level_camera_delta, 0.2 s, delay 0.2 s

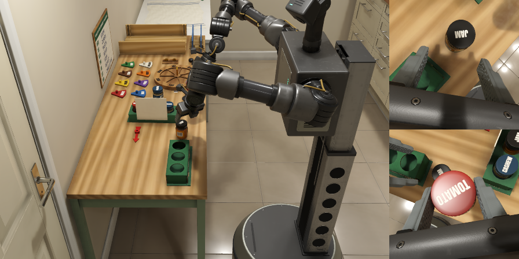R -22 907 1592, -54 77 -32, -50 1 86, 53. L -53 995 1459, -26 86 44, 86 0 50, 68. Base. Camera 1141, -1 59 81, 100 1 0

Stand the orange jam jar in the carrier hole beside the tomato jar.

R499499498500500500490 L500500496500500500500 B500500480
